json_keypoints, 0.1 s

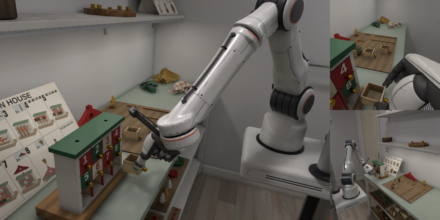R 495 297 960, 50 -3 -86, -4 -100 2, 25, tips 22 34 176, 21 98 178, 9 64 89, -15 61 80, -31 60 72. Base. Camera 232 948 1427, 27 -88 -38, -94 -32 7
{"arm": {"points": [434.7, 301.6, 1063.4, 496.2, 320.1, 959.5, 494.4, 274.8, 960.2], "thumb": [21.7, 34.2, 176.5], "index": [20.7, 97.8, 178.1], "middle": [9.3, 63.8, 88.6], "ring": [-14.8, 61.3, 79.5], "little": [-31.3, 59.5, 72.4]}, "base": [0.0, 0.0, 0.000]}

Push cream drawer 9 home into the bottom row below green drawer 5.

{"arm": {"points": [430.2, 356.9, 1061.2, 491.0, 369.3, 957.5, 490.0, 339.2, 957.7], "thumb": [22.8, 49.4, 173.5], "index": [22.9, 82.4, 174.9], "middle": [9.3, 63.9, 88.5], "ring": [-14.7, 61.1, 79.5], "little": [-30.6, 59.4, 72.4]}}
